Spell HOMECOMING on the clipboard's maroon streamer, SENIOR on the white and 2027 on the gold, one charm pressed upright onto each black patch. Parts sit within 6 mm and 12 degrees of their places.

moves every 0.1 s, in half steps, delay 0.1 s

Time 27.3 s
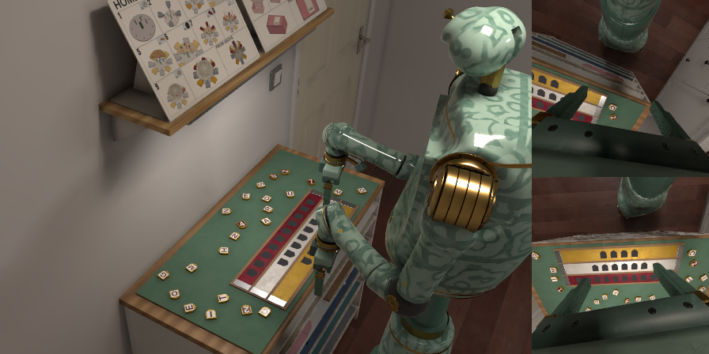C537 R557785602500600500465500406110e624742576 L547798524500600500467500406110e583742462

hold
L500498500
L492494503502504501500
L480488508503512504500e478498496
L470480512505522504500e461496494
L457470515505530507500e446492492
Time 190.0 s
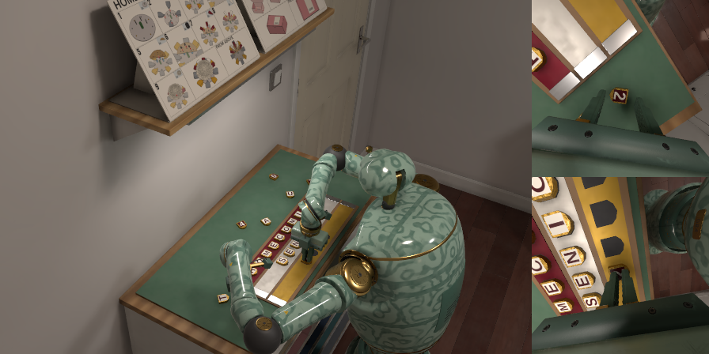C537 R543847592500600500586500450008e567790660 L494844539515599501514499401051e505788469

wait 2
R500492500
R500476504500506500540
R492464534499528502540e521472526
R487468569499554502540e538474550
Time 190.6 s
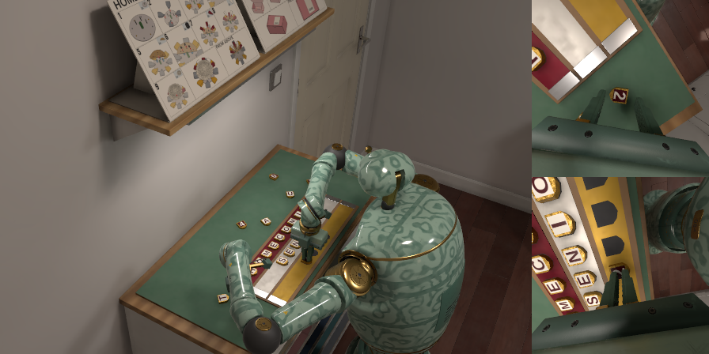C537 R542844593500600500584500446025e569787662 L494844539515599501514499401051e505788468

R479482599497574501511
R474494614496586503500
R473498620498592504500
R476498619500594504500
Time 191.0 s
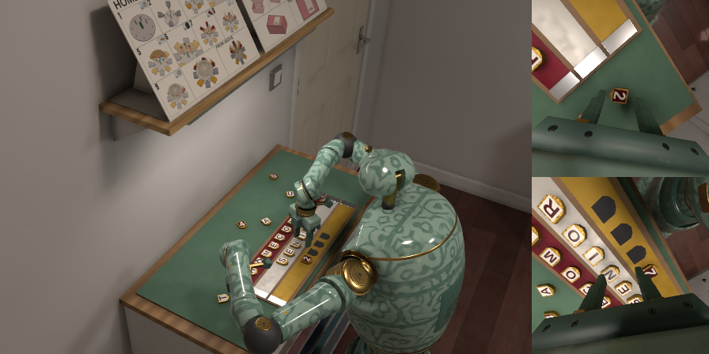C537 R537841614498600498544499410051e581783676 L494844539515599501514499401051e505788468

R474498618502592505500
R474500618502590505500e551492536
R473500620503592504500
R474498618503592504500
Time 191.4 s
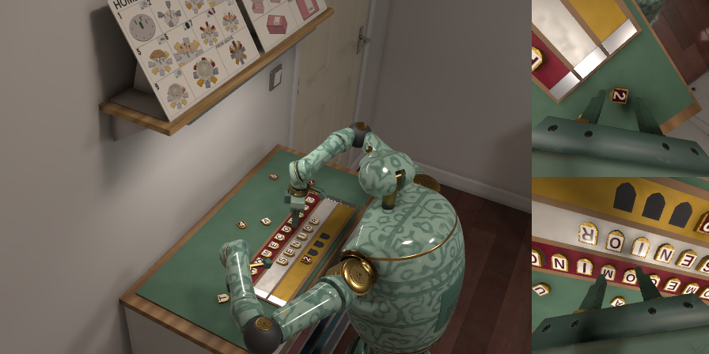C537 R532841639494600501478500403051e592780683 L494844539515599502514499401051e505788468

R474498618505592504500
R474500618505590504500
R474498618505590504500
R473498616505590503500
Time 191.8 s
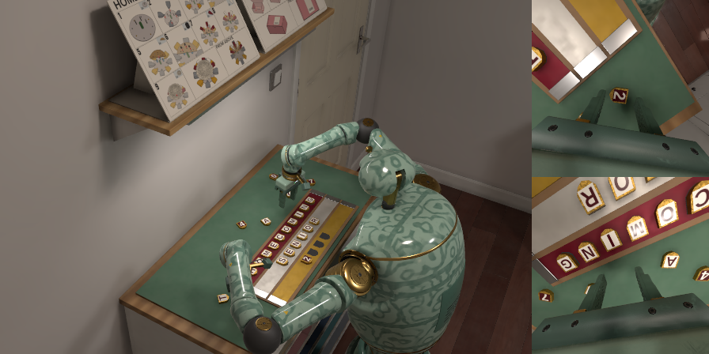C537 R526841664495600507422500438051e596777685 L494844539515599501514499401051e505788468

R472498618505592503500
R472498618506592501500
R473500616506590501500
R473500611507588499500
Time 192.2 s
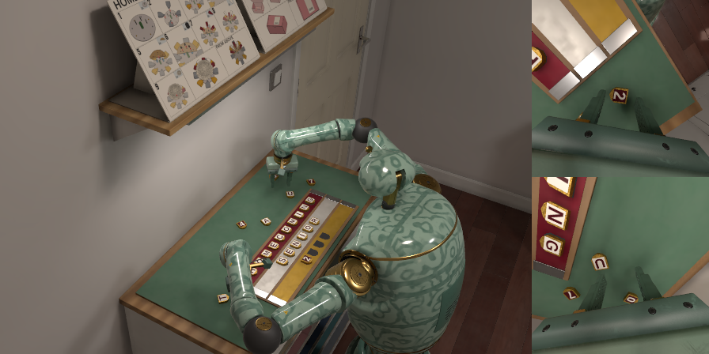C537 R520840689501599511400501501051e591778682 L494844539515599501514499401051e505788468

R476506595507574499500
R480512573504558500500
R487514545504536500500
R494512517502516501500
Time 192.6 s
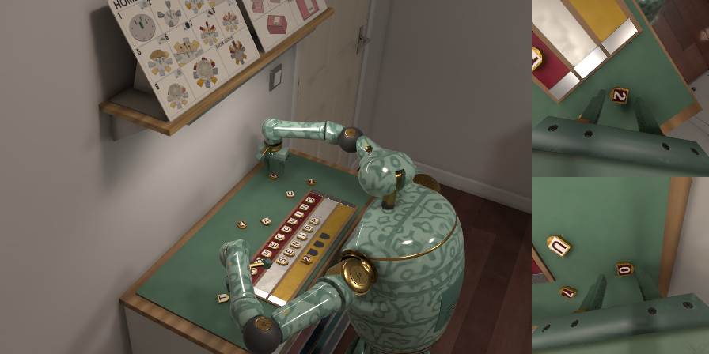C537 R516842708508599512413501550051e578785672 L494844539515599501514499401051e505788468

R497508501502502501500
hold
hold
hold
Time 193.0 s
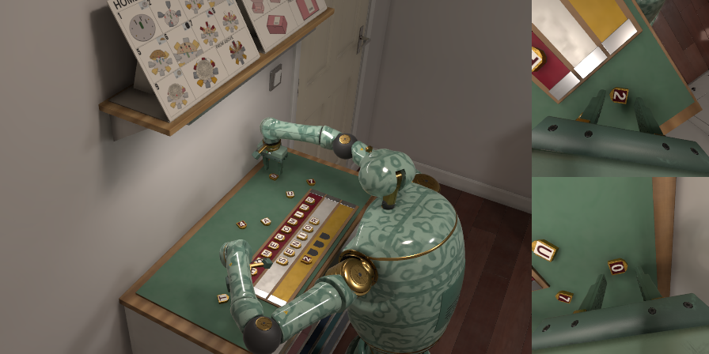C537 R516844709508599513415500552051e577786672 L494844539515599501514499401051e505788468

hold
hold
R503514499
R504526500500502500500
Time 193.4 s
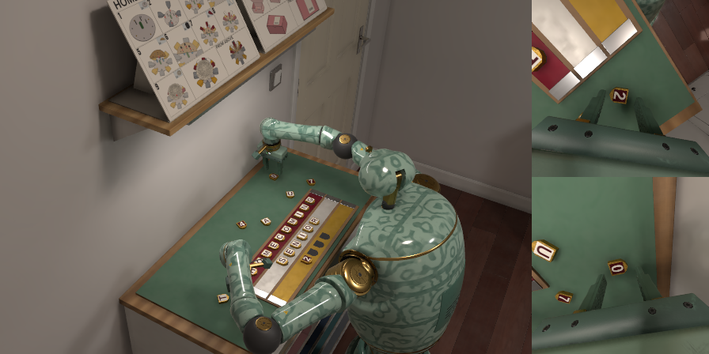C537 R516844709508599513415500552051e577787672 L494844539515599501514499401051e505788468

R504530500
R503522499
R501512498
hold
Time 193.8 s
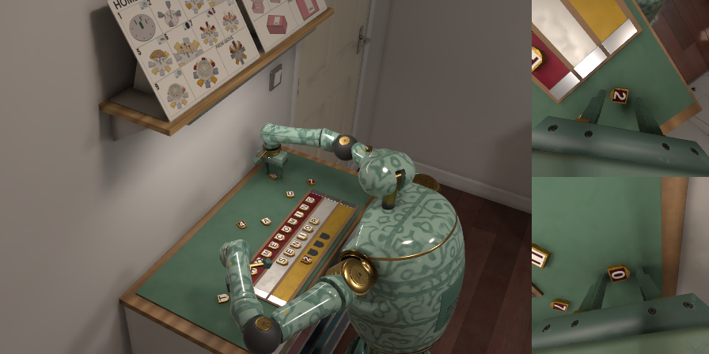C537 R516849709508599513415500553051e578789673 L494844539515599501514499401051e505788468

hold
R500498500500500500460
R500498500500500500460
R501498498500500500466
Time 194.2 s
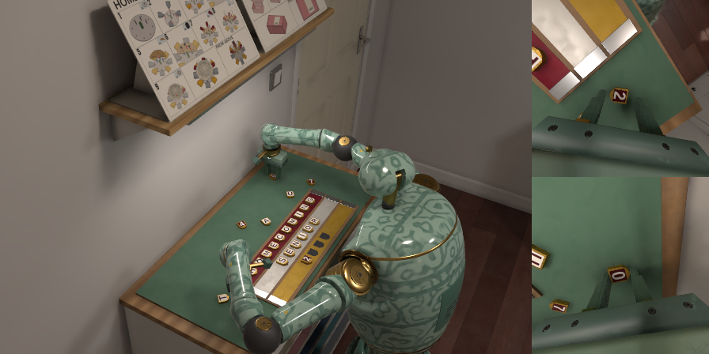C537 R516849709508599513415500553034e577789673 L494844539515599501514499401051e505788468

hold
hold
hold
R502476501
R502454496500496500500
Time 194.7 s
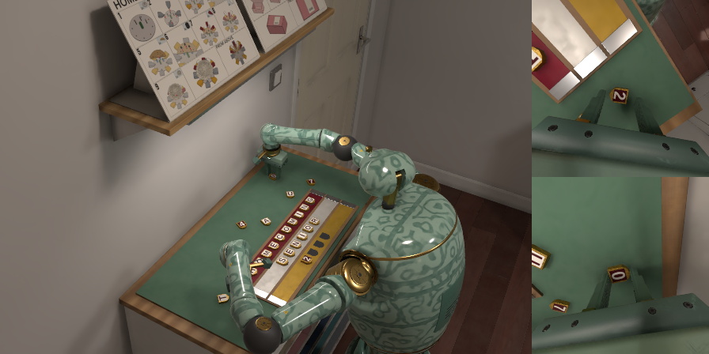C537 R516849709508599513415500553034e578788673 L494844539515599501514499401051e505788468

R509454473500476500500
R518468449500456500500
R525480425500438500500e570450545
R531490404498422499500
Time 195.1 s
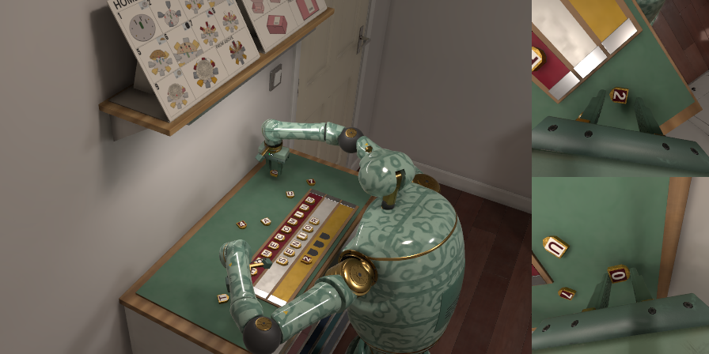C537 R518841702505599515406499533034e588779680 L494844539515599501514499401051e505788468

R534500392498410499500
R533500390496406498500
R534500388496406498500
R534500388499406497500
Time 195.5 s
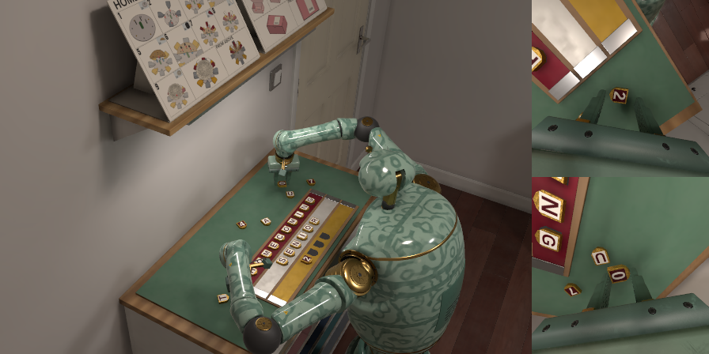C537 R524840680495599515404500471034e598776686 L494844539515599501514499401051e505788468

R534500388499406497500
R533500390498408499500
R534502388498406499500
R534500388498406499500
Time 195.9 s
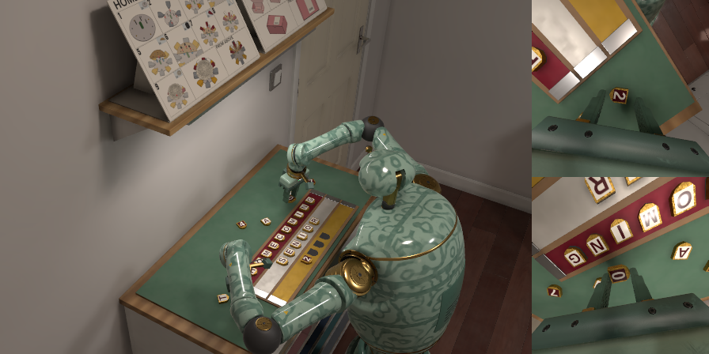C537 R532840657487599509444500417034e601778688 L494844539515599501514499401051e505788468

R534500388498406499500
R532500387498406499500
R532502387499406497500
R534500388499406497500
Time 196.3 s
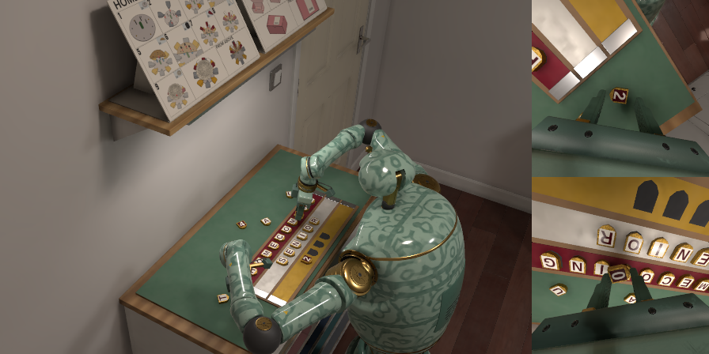C537 R538840634485599499508501400034e596782686 L494844539515599501514499401051e505788468

R534500388498406499500
R533500390498408499500
R531502399498416499500
R526504415498428499500
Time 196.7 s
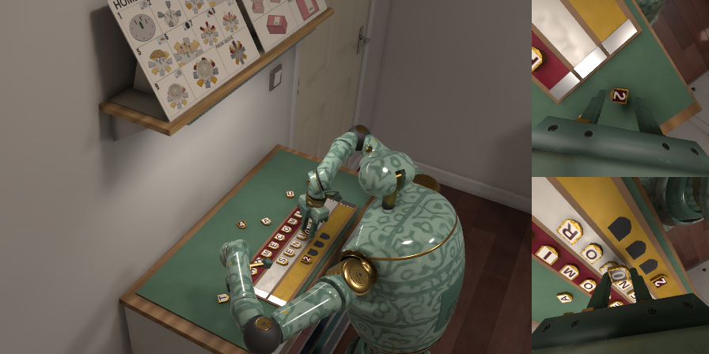C537 R545840611489599490569500427034e584785679 L494844539515599501514499401051e505788469

R518508444498452499500e466528475
R508510475
R503510495
hold
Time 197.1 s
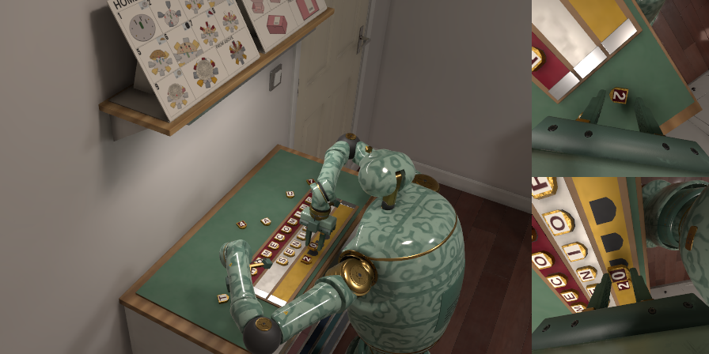C537 R548842601493599487586500449034e580789675 L494844539515599501514499401051e505788468

hold
hold
R500516500
R501530498
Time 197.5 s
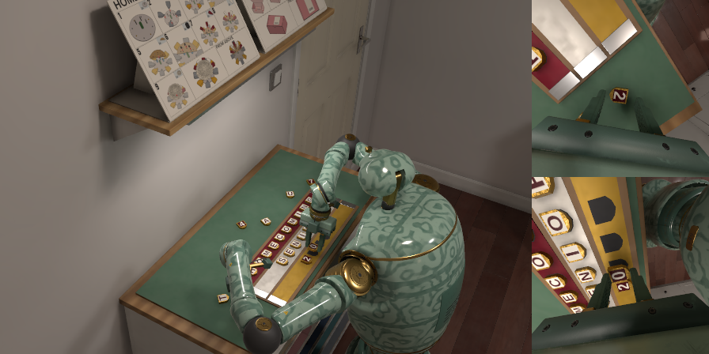C537 R548843601493599487586500449034e580790675 L494844539515599501514499401051e505788468

R501528498
R501516498499500502510
R500506500499500502509
hold
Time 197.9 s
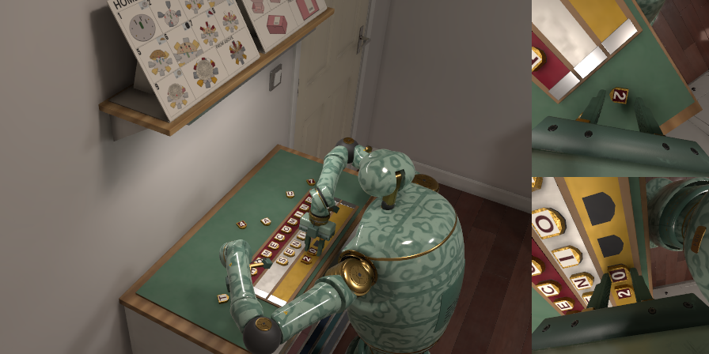C537 R548848601492599487586500449044e580794675 L494844539515599501514499401051e505788468

hold
hold
R503488499
R503478499
R501480498
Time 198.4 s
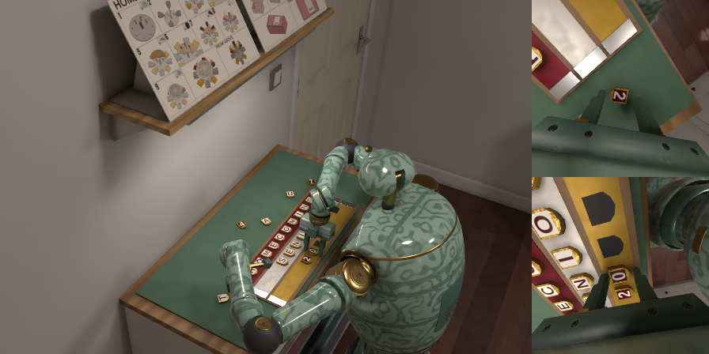C537 R548847601492599487586500449043e580792675 L494844539515599501514499401051e505788468

R500492500
hold
hold
R501500498500500500466
